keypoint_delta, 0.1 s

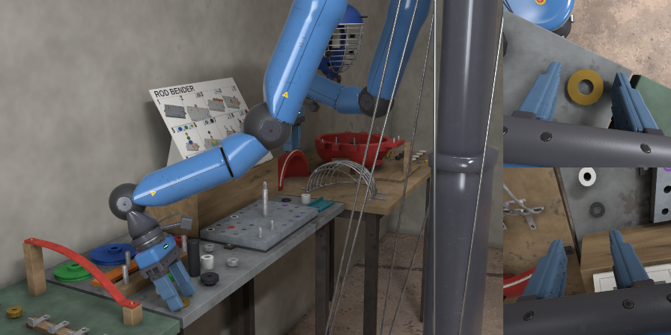R 121 364 1803, 0 100 0, -51 0 -86, 48. L -157 527 1077, 45 88 -12, -26 0 -96, 56. Base. Camera 546, -1 23 97, 100 2 0

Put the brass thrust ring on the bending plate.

R500500500 L500500500510500538489500461 B500500500
